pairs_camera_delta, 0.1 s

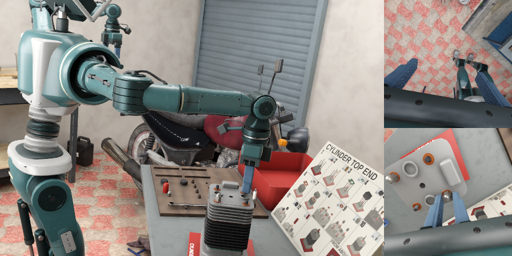R 138 146 1031, -11 96 26, 25 -23 94, 19. L -358 -299 1806, -11 96 26, 56 28 -78, 110. Base. Camera 592, 12 -96 -26

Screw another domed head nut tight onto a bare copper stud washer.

R: position x=+0 y=-1 z=+2 rotation rx=+2.9 ry=-24.5 rz=-6.6 | L: position x=+0 y=+0 z=+0 | base forward=+0 left=+0 turn_left=+0.0
